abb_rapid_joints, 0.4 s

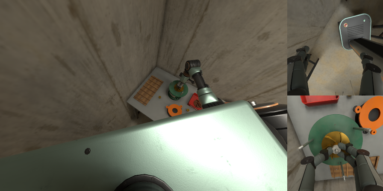R joints 12 28 80 28 -95 -132, 464 -422 159, -3 1 -100, -60 80 3, 9, tips 0 -13 144, 12 15 146, -12 12 146. L joints -58 10 116 6 -58 80, 70 275 53, 0 0 -100, -27 -96 0, 126, tips 0 75 146, 12 -74 147, -12 -74 147. Torso joints 907. Base. Camera 111 -15 867, 42 -10 -90, -23 -97 0
T_ROB_R: MoveAbsJ [11.7,27.6,80.2,27.6,-94.9,-131.6], vmax, fine, tool0;
T_ROB_R: g_MoveTo 9.4;
T_ROB_R: Set_thumb [0.0,-13.1,144.3];
T_ROB_R: Set_index [11.5,14.8,146.1];
T_ROB_R: Set_middle [-11.5,12.1,145.7];
T_ROB_L: MoveAbsJ [-57.7,10.1,115.5,6.3,-57.6,79.6], vmax, fine, tool0;
T_ROB_L: g_MoveTo 126.1;
T_ROB_L: Set_thumb [0.0,75.0,145.5];
T_ROB_L: Set_index [11.5,-73.6,146.7];
T_ROB_L: Set_middle [-11.5,-73.9,146.8];
Set_torso [906.5];
Set_base [0.0,0.0,0.0];

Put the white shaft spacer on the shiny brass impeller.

T_ROB_R: MoveAbsJ [11.7,27.6,80.1,27.6,-94.8,-131.6], vmax, fine, tool0;
T_ROB_R: g_MoveTo 16.1;
T_ROB_R: Set_thumb [0.0,-16.9,144.4];
T_ROB_R: Set_index [11.5,19.3,146.3];
T_ROB_R: Set_middle [-11.5,16.4,145.6];
T_ROB_L: Set_thumb [0.0,75.2,145.4];
T_ROB_L: Set_index [11.5,-74.1,146.5];
T_ROB_L: Set_middle [-11.5,-74.0,146.7];
